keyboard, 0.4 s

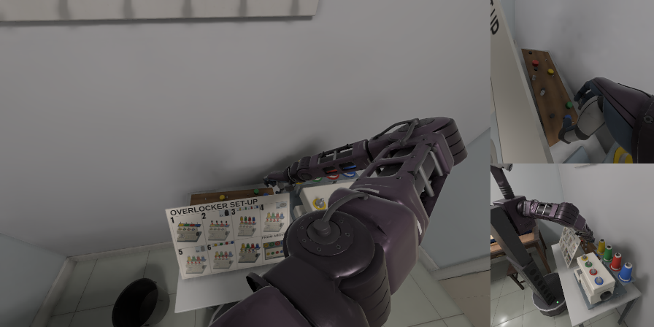R 110 570 391, -9 99 -14, -70 4 72, 23, tips 14 15 91, 13 64 91, 5 37 62, -9 34 55, -18 33 50. Base. Head -45 46. Camera 751, 0 72 69, 100 0 0

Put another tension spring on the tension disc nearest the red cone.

> a83 f37 w18 k4 q2
